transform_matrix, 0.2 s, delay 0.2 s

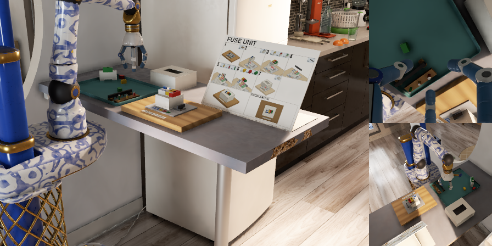R 438 47 121, 0 -2 -100, 34 -94 1, 61, tips 0 -39 147, 33 19 147, -34 19 146. Base. Camera -803 -1394 614, 68 63 -37, 68 -73 1
matrix: 0.940 0.340 0.000 0.438 0.340 -0.940 -0.015 0.047 -0.005 0.014 -1.000 0.121; gripper: 0.061; thumb: 0.000 -0.039 0.147; index: 0.033 0.019 0.147; middle: -0.034 0.019 0.146
base: 0.000 0.000 0.000

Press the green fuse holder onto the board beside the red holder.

matrix: 0.657 0.754 -0.002 0.461 0.753 -0.657 -0.008 0.155 -0.007 0.003 -1.000 0.117; gripper: 0.062; thumb: 0.000 -0.038 0.147; index: 0.034 0.020 0.146; middle: -0.034 0.020 0.146
